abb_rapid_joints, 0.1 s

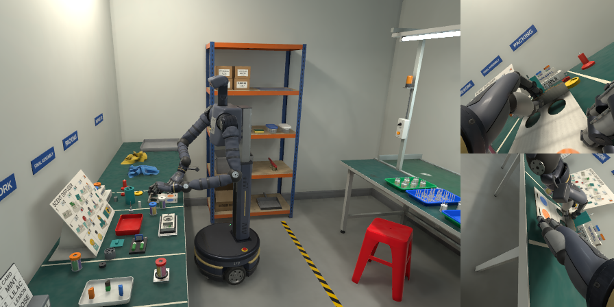R joints 44 8 -93 92 8 -53 42, 411 148 775, 21 1 -98, 54 83 12, 30, tips 55 104 74, 27 144 97, 4 153 102, -18 145 97, -40 122 87. L joints -4 26 -8 90 -7 5 33, 580 279 836, 74 -15 -65, -65 9 -76, 0, tips 16 -42 124, 26 -54 125, 9 -54 125, -10 -43 56, -22 -42 51. Torso joints 741. Base. Camera 630 2073 1620, -28 -92 -29, -96 29 2
T_ROB_R: MoveAbsJ [44.4,8.1,-92.9,91.6,8.2,-52.9,42.1], vmax, fine, tool0;
T_ROB_R: g_MoveTo 29.9;
T_ROB_R: Set_thumb [55.3,103.5,74.4];
T_ROB_R: Set_index [26.8,143.5,96.6];
T_ROB_R: Set_middle [4.2,153.3,101.7];
T_ROB_R: Set_ring [-17.8,145.1,97.4];
T_ROB_R: Set_little [-39.5,122.0,86.6];
T_ROB_L: MoveAbsJ [-3.9,25.8,-8.5,89.7,-6.7,4.7,33.2], vmax, fine, tool0;
T_ROB_L: g_MoveTo 0.0;
T_ROB_L: Set_thumb [15.9,-41.6,123.5];
T_ROB_L: Set_index [26.1,-53.6,125.4];
T_ROB_L: Set_middle [9.1,-53.8,125.0];
T_ROB_L: Set_ring [-10.2,-43.0,55.7];
T_ROB_L: Set_little [-21.9,-41.7,51.1];
Set_torso [740.7];
Set_base [0.0,0.0,0.0];

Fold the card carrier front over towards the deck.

T_ROB_R: MoveAbsJ [46.1,5.3,-94.5,87.2,15.3,-56.0,38.5], vmax, fine, tool0;
T_ROB_R: g_MoveTo 15.3;
T_ROB_R: Set_thumb [55.7,103.9,73.5];
T_ROB_R: Set_index [33.8,129.4,109.5];
T_ROB_R: Set_middle [7.3,132.3,119.7];
T_ROB_R: Set_ring [-17.9,145.0,97.5];
T_ROB_R: Set_little [-39.7,123.4,84.3];
T_ROB_L: MoveAbsJ [-4.8,21.3,-4.9,85.3,-8.4,14.7,30.3], vmax, fine, tool0;
T_ROB_L: Set_thumb [18.9,-69.5,109.5];
T_ROB_L: Set_index [19.4,-36.2,117.4];
T_ROB_L: Set_middle [5.3,-39.8,117.0];
T_ROB_L: Set_ring [-10.4,-43.3,55.3];
T_ROB_L: Set_little [-21.5,-41.6,51.2];
Set_torso [739.7];
